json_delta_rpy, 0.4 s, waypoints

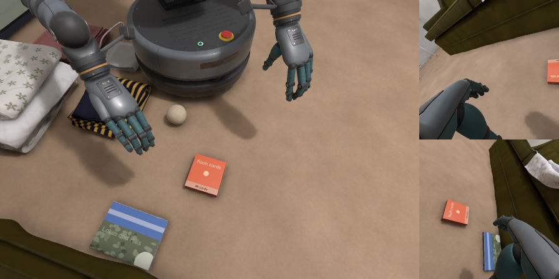R 351 -322 205, 7 -12 -99, 95 32 3, 96, tips 15 -28 114, 21 121 114, 4 122 115, -13 123 111, -29 119 90. L 398 70 234, 0 0 -100, -100 0 0, 96, tips 15 12 123, 21 -106 124, 4 -106 125, -13 -107 122, -28 -104 102. Camera 682 -290 650, -43 24 -87, 45 89 3

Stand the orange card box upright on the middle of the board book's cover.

{"right": {"position": {"x": 81.7, "y": 116.6, "z": -49.8}, "rotation": {"roll": -6.7, "pitch": -1.9, "yaw": 16.1}, "thumb": {"thumb_x": 0.0, "thumb_y": -0.6, "thumb_z": -1.0}, "index": {"index_x": 0.0, "index_y": 0.0, "index_z": -0.3}, "middle": {"middle_x": 0.0, "middle_y": -0.2, "middle_z": 0.0}, "ring": {"ring_x": -0.1, "ring_y": -0.1, "ring_z": 0.1}, "little": {"little_x": 0.0, "little_y": 0.2, "little_z": 0.3}}, "left": {"position": {"x": 50.9, "y": 126.1, "z": 3.7}, "rotation": {"roll": 0.0, "pitch": -0.1, "yaw": 0.0}}}
